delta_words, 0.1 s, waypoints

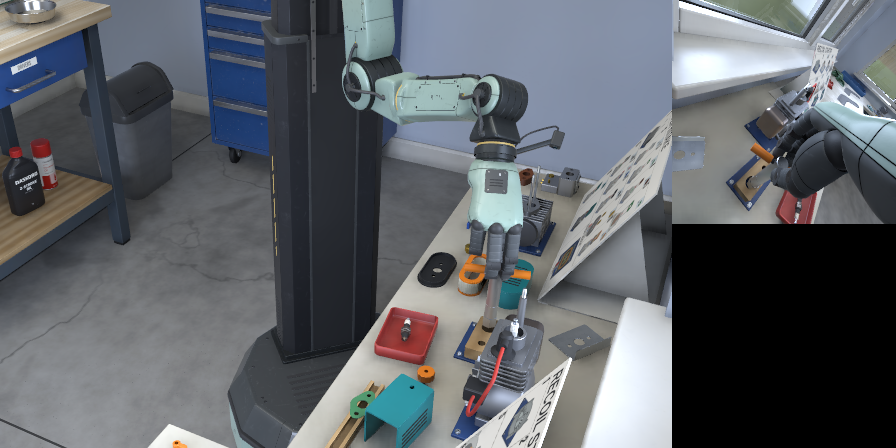R 261 732 1042, 0 100 -2, -15 -2 -99, 11, tips 20 39 148, 31 70 150, 8 69 149, -13 52 68. Camera 887, 0 53 85, 100 0 0

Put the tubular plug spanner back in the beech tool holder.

R down 2 tipnear 2 close 11t503517495i498489496m500493497r500499501
